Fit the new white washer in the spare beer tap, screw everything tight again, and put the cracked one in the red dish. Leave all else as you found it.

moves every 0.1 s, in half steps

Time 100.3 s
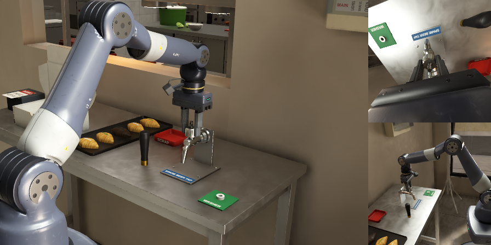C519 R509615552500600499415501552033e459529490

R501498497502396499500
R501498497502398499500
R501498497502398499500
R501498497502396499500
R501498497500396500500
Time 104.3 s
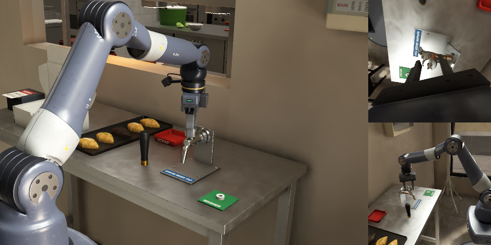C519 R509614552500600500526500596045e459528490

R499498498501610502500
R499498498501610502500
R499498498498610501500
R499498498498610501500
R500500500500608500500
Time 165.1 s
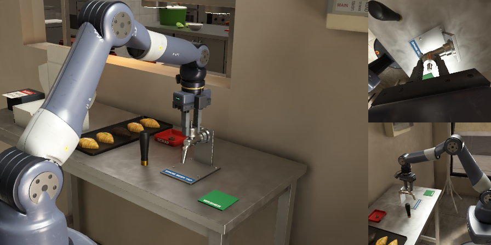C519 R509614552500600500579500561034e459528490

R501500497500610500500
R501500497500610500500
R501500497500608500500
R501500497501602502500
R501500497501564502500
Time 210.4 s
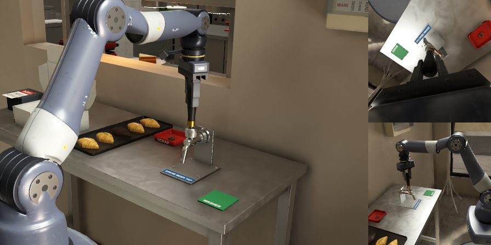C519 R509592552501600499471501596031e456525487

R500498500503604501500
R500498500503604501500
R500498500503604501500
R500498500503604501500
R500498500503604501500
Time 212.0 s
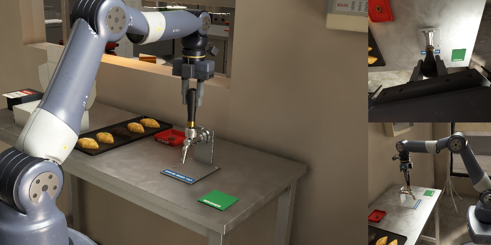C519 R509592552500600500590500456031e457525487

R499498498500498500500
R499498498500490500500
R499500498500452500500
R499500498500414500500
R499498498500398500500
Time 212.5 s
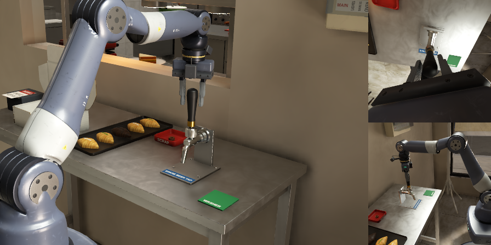C519 R509592552500600500599500489042e457526487

R500498496502394499500
R500498496502392499500
R499498498500394500500
R500500500500394500500
R499500498500394500500
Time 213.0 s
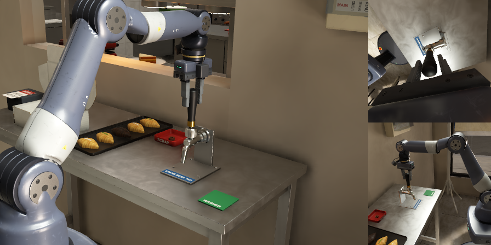C519 R509592552500600500562500578042e457526487

R500498496500392500500
R499498498502394499500
R499498498502394499500
R499498498500400500460
R499498498500438500460
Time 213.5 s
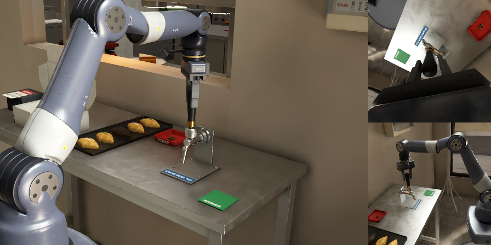C519 R509592552500600500468500595037e457525487

R499500498500476500463
hold
hold
hold
hold
R499500498500546500500
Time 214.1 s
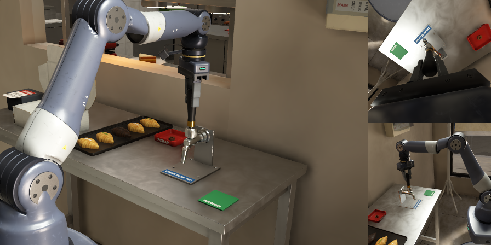C519 R509592552500600500462500593031e457525487

R499500498500590500500
R499500498500606500500
R499500498500608500500
R499500498500608500500
R499500498500608500500
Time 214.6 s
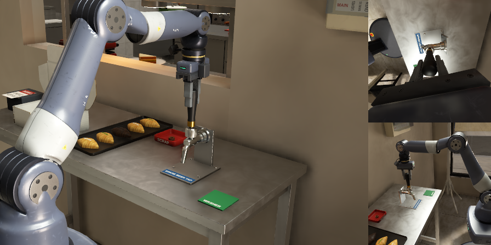C519 R509592552500600500558500581031e456525487

R499500498498608501500
R499500498499604503500
R499500498501586502500
R499500498501566502500
R499500498499558503500
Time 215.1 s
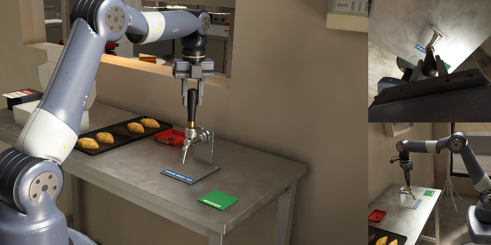C519 R509592552500600500599500514031e456525486

R499500498499558503500
R499500498498558501500
R499500498500556500500
R499498498502536499500
hold
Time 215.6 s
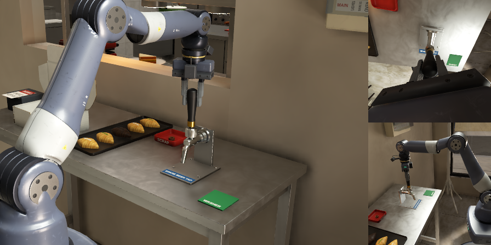C519 R509592552500600500597500476032e457525487

R499498498500506500500
hold
hold
R499498498500504500515
hold
hold
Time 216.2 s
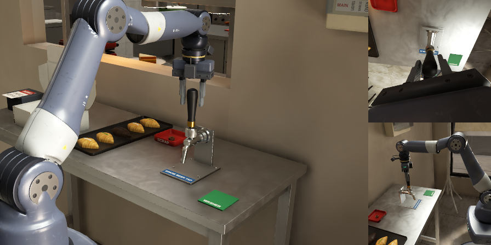C519 R509592552500600500597500474046e457525487

hold
R499496498500500500524
R499482498
R499464498
R499442498
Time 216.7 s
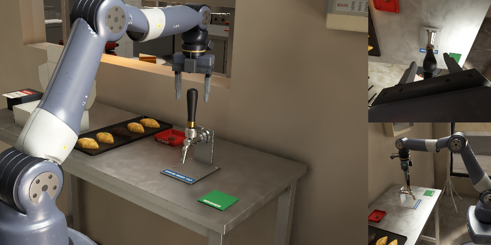C519 R509587552500600500597500474070e456525486

R498426496502500499500
R494434488509500491500
R485452476518500482500
R468466456522500477500
R454478441525500478500
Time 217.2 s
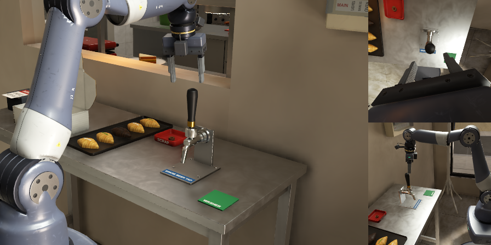C519 R504573546513598513596491474070e447517474

R450488434525500483500
R453494435522500486500
R460498444517500489500
R466498457513500491500
R474500468511500494500
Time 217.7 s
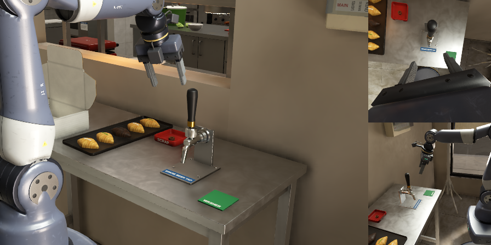C519 R492572531525592531594484471070e427510449

R483500480507500496500
R493500490504500498500
hold
hold
hold
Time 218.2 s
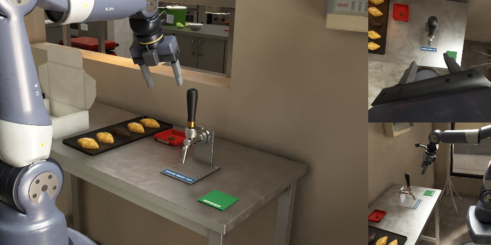C519 R490572529526591533594483471070e424509444

hold
hold
R502498499
hold
hold
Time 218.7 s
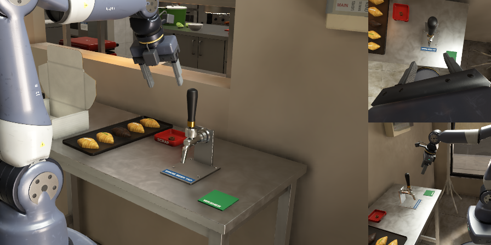C519 R491572529526591533594484471070e424509444

hold
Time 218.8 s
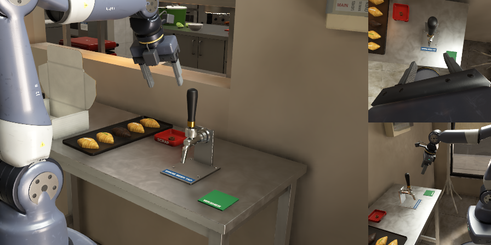C519 R491572529526591533594484471070e424509444

hold
R500500500
done
